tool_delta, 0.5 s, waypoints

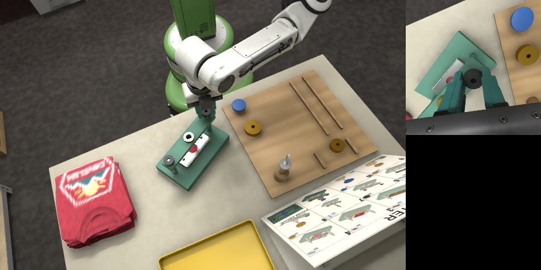R -64 712 439, 0 100 0, 97 0 24, 28. Base. Camera 1660, -9 89 45, 99 10 0

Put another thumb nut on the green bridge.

R500500513500500500491 B500500500
